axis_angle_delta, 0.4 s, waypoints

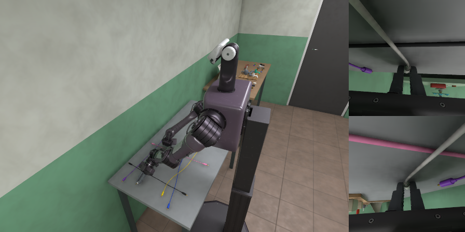R 511 -271 15, 25 -75 -62, 95 32 0, 11. L 530 186 15, 26 75 -61, -94 34 1, 11. Base. Camera -89 815 1095, 38 -74 -56, -90 -43 -4

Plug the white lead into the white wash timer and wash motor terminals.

right position: -0.1 -0.1 1.0; rotation: 0.61 -0.54 -0.58 2.6; gripper: 0.6
left position: 0.0 0.1 1.1; rotation: -0.73 -0.48 0.50 2.1; gripper: 0.6
base: 0.0 0.0 0.0
